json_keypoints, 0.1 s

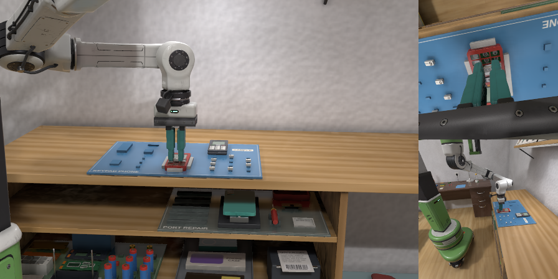R 657 20 37, 0 0 -100, -28 96 0, 12. Base. Camera -453 -466 366, 91 33 -23, 34 -94 1
{"arm": {"points": [656.7, 20.1, 157.3, 661.5, 4.7, 37.3, 652.5, 35.4, 37.3]}, "base": [0.0, 0.0, 0.000]}

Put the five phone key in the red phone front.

{"arm": {"points": [657.1, 18.9, 153.3, 661.6, 4.4, 33.3, 653.1, 33.5, 33.3]}}
